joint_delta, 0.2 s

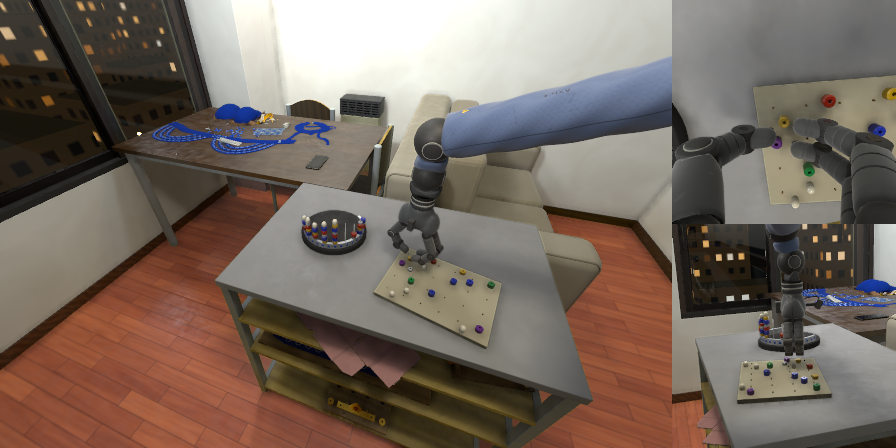R joints 113 30 -124 106 -64 12 -72, 758 -160 42, 1 0 -100, -58 -81 0, 18, tips 0 -21 159, 15 20 160, -15 19 160. Torso joints 554. Base. Camera 143 3 623, 78 8 -62, 9 -100 0

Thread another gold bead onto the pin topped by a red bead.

R497500499500502496498501t500500500i500500500m500500500 B500500500
